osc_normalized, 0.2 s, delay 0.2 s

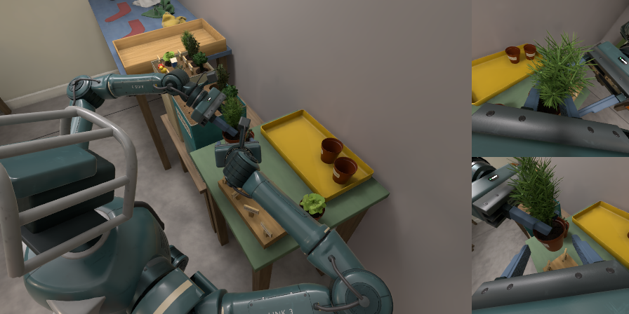R 442 -22 226, 60 62 -51, 72 -69 0, 82. L 480 9 245, 24 -81 -53, -96 -29 1, 32. Base. Camera 61 -384 770, 48 46 -75, 65 -76 -5

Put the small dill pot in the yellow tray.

[0.082, 0.086, -0.065, 0.000, 0.000, 0.000, -0.49, 0.000, 0.000, 0.000, 0.000, 0.000, 0.000, 0.47, 0.000, 0.000, 0.000]
